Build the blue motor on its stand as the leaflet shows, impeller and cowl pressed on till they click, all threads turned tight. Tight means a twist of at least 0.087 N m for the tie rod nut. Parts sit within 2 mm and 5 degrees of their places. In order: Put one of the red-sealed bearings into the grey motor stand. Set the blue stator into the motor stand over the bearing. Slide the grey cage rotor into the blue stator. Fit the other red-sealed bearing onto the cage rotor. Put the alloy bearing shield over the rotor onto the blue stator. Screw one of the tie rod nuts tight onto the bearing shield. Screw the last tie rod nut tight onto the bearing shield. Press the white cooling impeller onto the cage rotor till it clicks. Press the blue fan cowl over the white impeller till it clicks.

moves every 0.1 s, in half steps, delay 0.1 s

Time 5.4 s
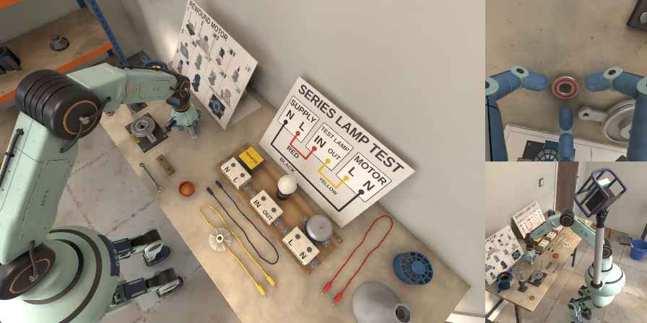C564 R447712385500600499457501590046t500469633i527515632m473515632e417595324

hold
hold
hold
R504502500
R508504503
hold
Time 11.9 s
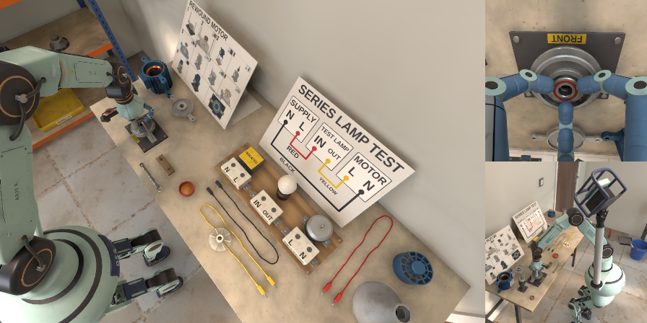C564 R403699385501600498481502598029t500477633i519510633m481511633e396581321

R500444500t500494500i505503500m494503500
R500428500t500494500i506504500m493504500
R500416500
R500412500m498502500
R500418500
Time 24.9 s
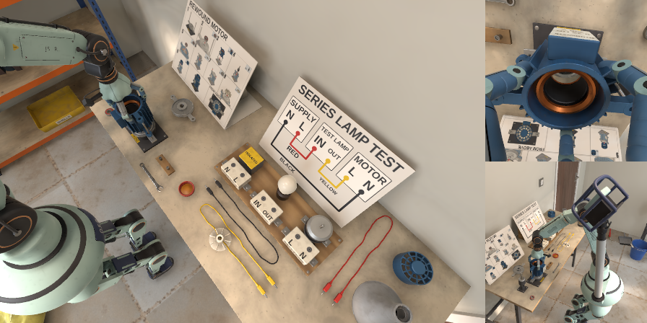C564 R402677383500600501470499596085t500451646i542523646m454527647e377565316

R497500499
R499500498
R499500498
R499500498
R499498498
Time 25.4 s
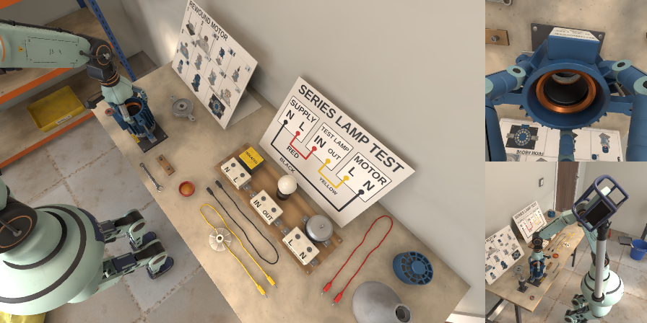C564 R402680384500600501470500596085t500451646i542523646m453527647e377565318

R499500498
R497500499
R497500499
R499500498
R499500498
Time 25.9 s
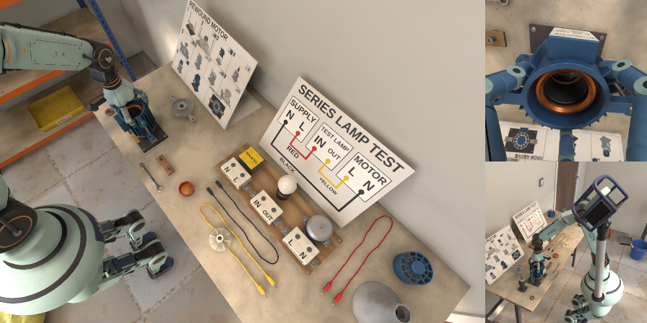C564 R402683384500600501470500595085t500451646i542523646m453527647e378566319

R497500499
R497502499
hold
R497502499
hold
hold
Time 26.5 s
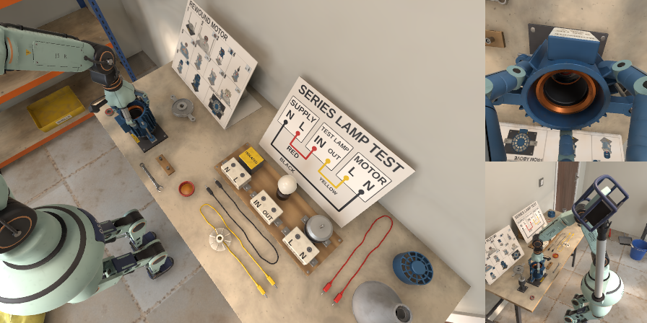C564 R402684383500600501470499596085t500451646i542523646m453527646e378567320

R497512499t500528494i463479487m540477488
Rt500508499i488493498m512493499
R497510499t500499500i501501500m499501500
R497506499t500497500i503502500m498501500
R497494499t500494500i505503500m496503500
R497480499t500489500i511507500m491506500
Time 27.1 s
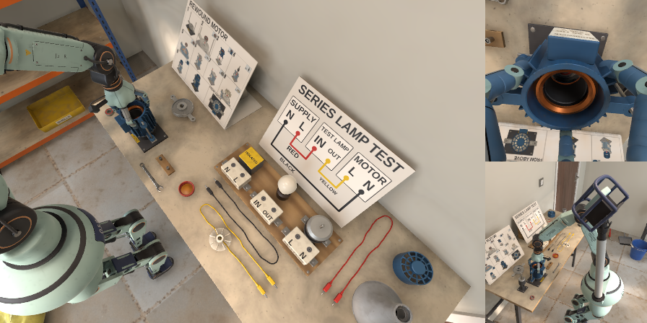C564 R402683384500600501470499595089t500448646i543524646m452527647e378567320

R497460499t500487501i512508501m490507500
R499442498t500487501i513509500m489507499
R499452498t500496500m493505498
R500474500t500502500i499500500m501500500
R500488500t500504500i496498500m506496500
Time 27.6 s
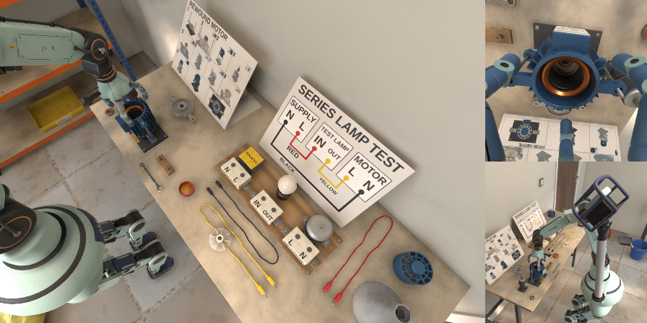C564 R402673383500600501470499596115t500436646i556533647m441534646e376564315

Rm507496500
Rt500502500m505497500
Ri499499500
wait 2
R501500502
hold
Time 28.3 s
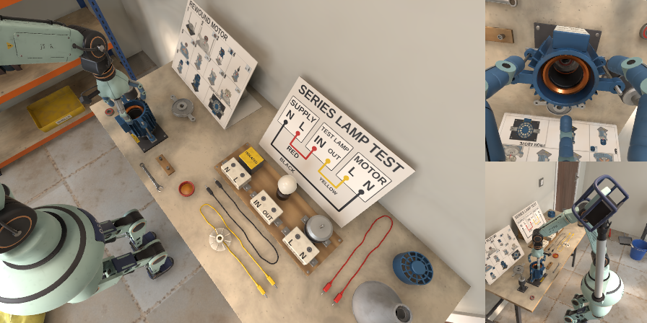C564 R402673383500600501470499596105t500440646i552530647m448530646e376564315

R501502502
hold
R500500500
hold
R500494500500498500500t500511500i490494500m511494500
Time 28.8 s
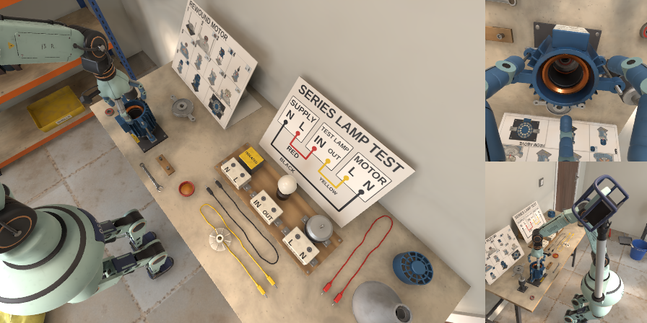C564 R402673384500600501470499596105t500440646i552530647m448530646e376564315

R499484503500496500500
R494478511500494500500t500509500i490494500m511494500
R487474525500490500500t500505500i490494496m510494495
R482478543500486500500i490494492m510494491
R475486557500484500500t500508496i489494488m512493487
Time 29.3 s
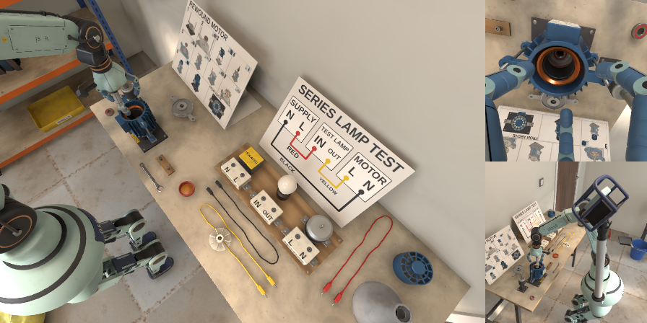C564 R399667389500600501463499593070t500453646i536520643m465520642e375564316

R471492568500484500500t500512491i489494490m511494491
R467498574500486500500t500512489i490495494m508495495
R468502571500486500500t500512490i497498497m503498498
R470502566500484500500t500509494i497498499m503498499
R473500558500484500500
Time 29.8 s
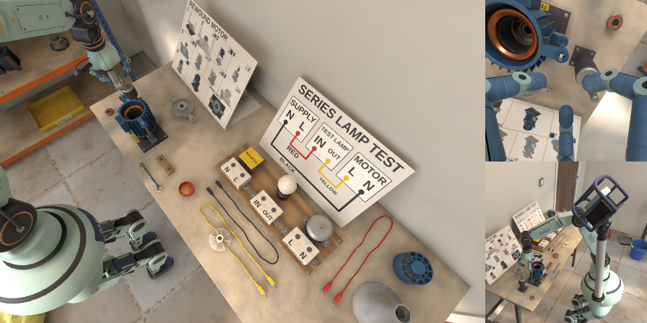C564 R391667408500600500450500586040t500471633i524514633m476514632e375571330

R477500547501486502500t500501502i495497498m504498498
R483500536501490502500t500504500i485492492m514492492
R491500524502492499500t500502499i499500500m501500500
R495500513t500501499i504502503m496502503
R496500506500498500500
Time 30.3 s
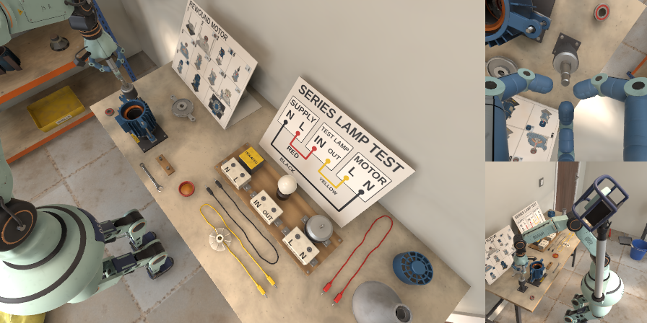C564 R387667417500600500442500581030t500475633i519511631m482511631e373575336

Rt500499500m496502502
Ri502501500
hold
R502508499
R506524499
R506540499
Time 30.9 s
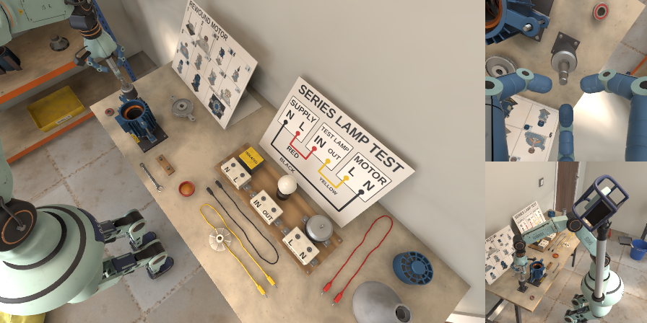C564 R387668417500600500441500581036t500474632i523513632m478513633e374576337

R503550501
R500548500
R500536500
R500520500
hold
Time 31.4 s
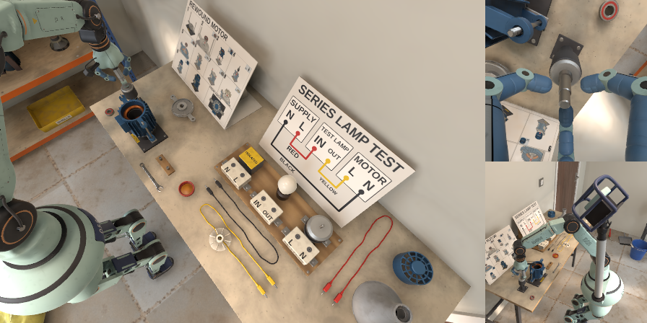C564 R387679417500600500442500581036t500474632i523513632m478513633e375579340

R500502500
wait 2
Rt500506500i496498500m504498500
hold
R500502500i496498500m504498500
Rt500503500i496497500m504497500
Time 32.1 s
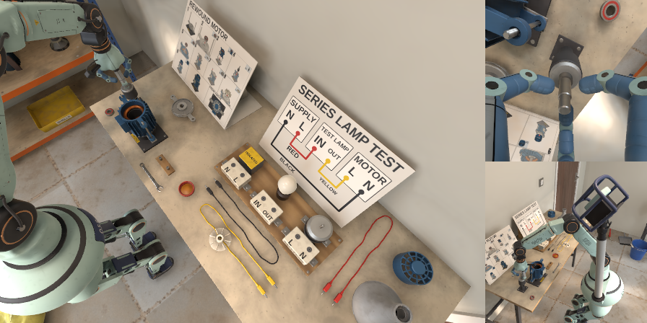C564 R387680417500600500442500581028t500479632i520511633m481511633e375579340

Ri496497500m504497500
Rt500503500i496498500m504497500
Rt500503500i496498500m505498500
Rt500504500i496498500m505498500
Rt500504500i496498500m505498500
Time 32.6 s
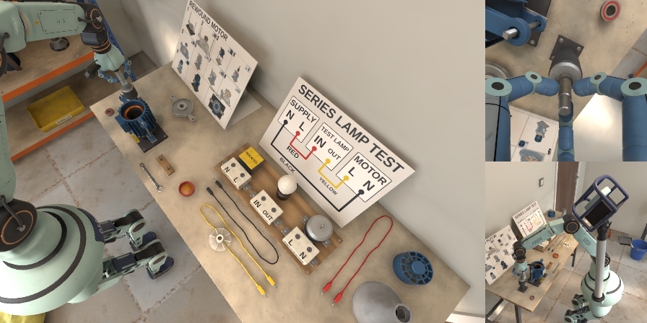C564 R387680417500600500442500581015t500484633i514508633m487508633e375579340

Rt500504500i496497500m500500499
Rt500499500i496497500
Rt500504497i494497496m507495495
R500500500t500512491i485491486m519489485
Rt500517487i481489480m523487479
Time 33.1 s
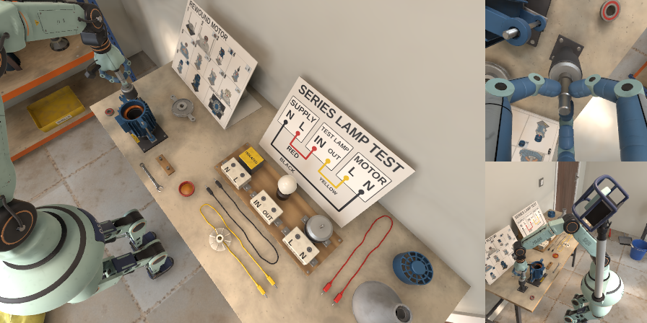C564 R387680417500600500442500581010t500486632i510506632m488507632e375579341

R500488500t500516488i481490482m522487481
R499470498
R501440497t500518486i478488478m524486477
R503408497t500519484i476487475m526484473
R504386489500506500500t500521481i474486470m528483469
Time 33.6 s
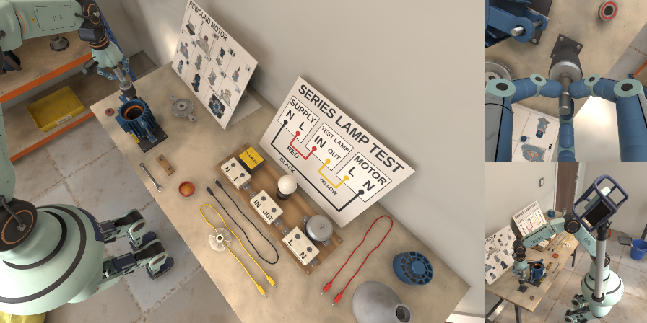C564 R388672417500600500442500581009t500487632i510506632m489507633e374575337

R508378479500512500500
R515380465500520500500
R522382451500528500500
R530408430498534501500
R542452407498534501500
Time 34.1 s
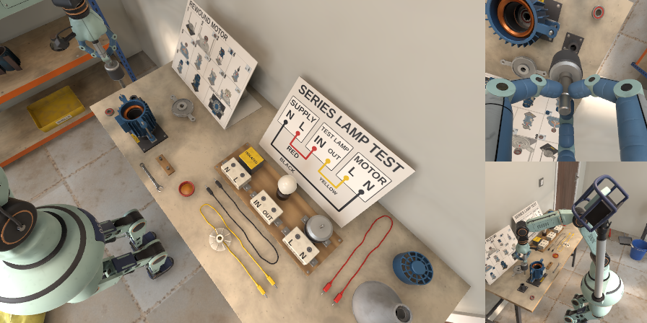C564 R392641408500600501457499590009t500487632i510506632m489507633e373566321

R547500398498532501500
R544536402500528500500
R531564427499520498500
R516580462497510499500
R504574489498504501500
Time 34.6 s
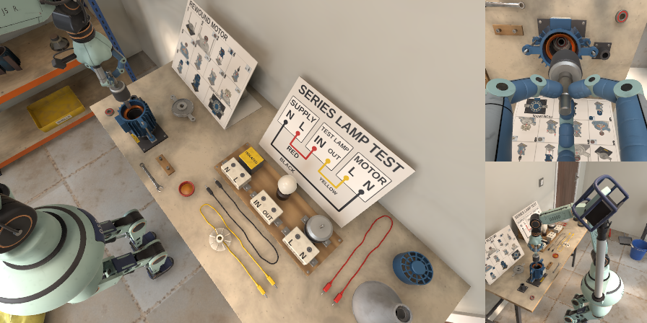C564 R402649385500600501481499598009t500487632i510506632m489507633e373561308

R499554498
R499526498
R501506497
hold
hold
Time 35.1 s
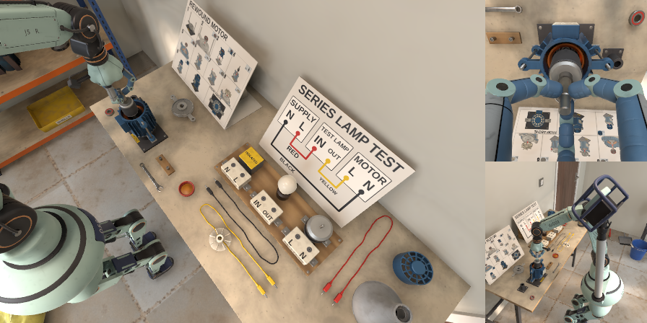C564 R403660384500600500482500598009t500487632i510506632m489507633e374562310

hold
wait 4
R498496501501500497500
R498500501
R500504500503500497500
R501506502
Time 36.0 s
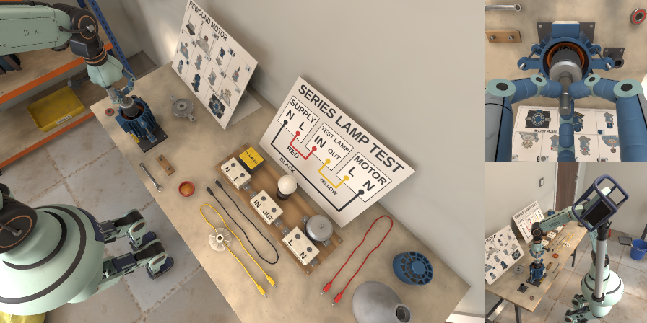C564 R403661384501600501482499598009t500487632i510506632m489507633e374562310

R501506502501500497500
R499506498
R499506498
R500506500
R500506500
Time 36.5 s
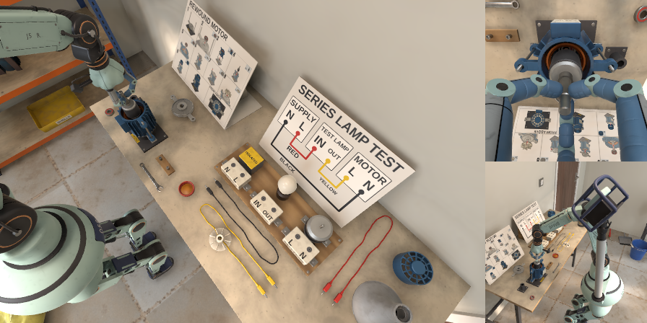C564 R403664385503600501482499598009t500487632i510506632m489507633e374562311

R499506498
R499506498
R500506500
R500506500
R499506498
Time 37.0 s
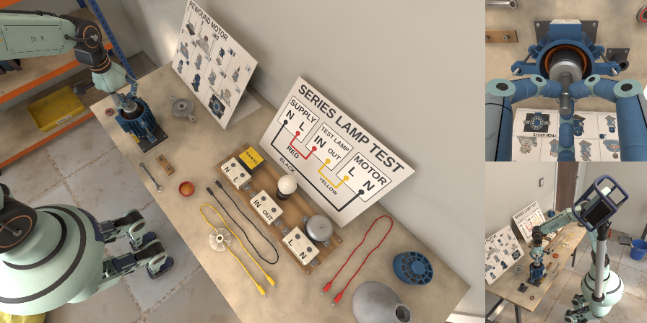C564 R403667385503600501482499598009t500487632i510506632m489507633e375563312

R499506498
R500506500
R500506500
R500506500
R497506499
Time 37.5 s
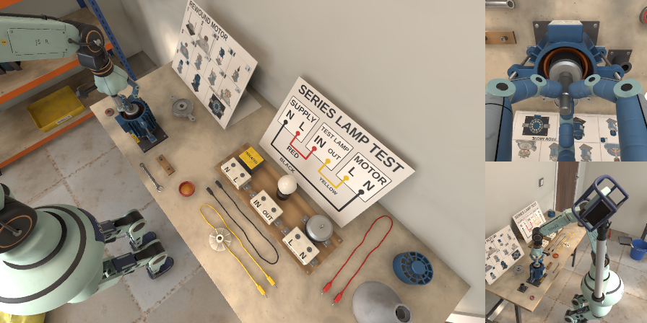C564 R403671384503600501482499598009t500487632i510506632m489507633e375563314

R497506499
R500506500
R500506500
R499506498
R499506498
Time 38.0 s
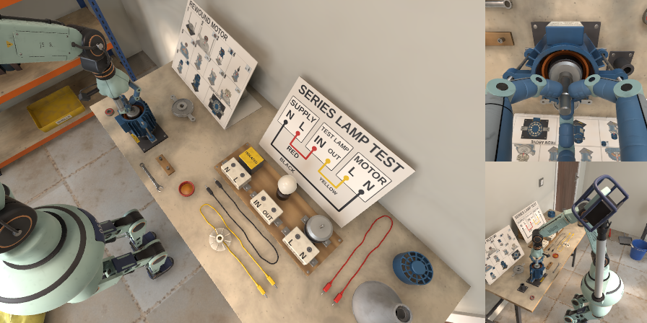C564 R403673384503600501482499598009t500487632i510506632m489507633e376564315

R500506500
R500506500
R499506498i474487471m528482468
R499506498
R500506500
